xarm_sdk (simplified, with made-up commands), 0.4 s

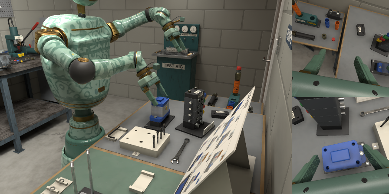R 533 -76 119, 59 0 -81, 0 -100 0, 102. L 518 259 296, 57 -1 -82, 0 -100 1, 67. Base. Camera 908 -1000 506, -41 84 -35, 90 43 0
right.set_servo_cartesian([533.4, -76.3, 119.1, 179.9, -36.0, 0.0])
right.set_gripper_position(787)
left.set_servo_cartesian([518.3, 258.9, 296.1, 179.5, -35.1, 0.1])
left.set_gripper_position(515)
base.move(0.0, 0.0, 0.0)

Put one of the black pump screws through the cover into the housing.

right.set_servo_cartesian([534.2, -76.6, 129.9, 179.9, -36.0, 0.0])
left.set_servo_cartesian([518.3, 259.1, 296.2, 179.5, -35.1, 0.1])
base.move(-0.1, -0.1, 0.0)
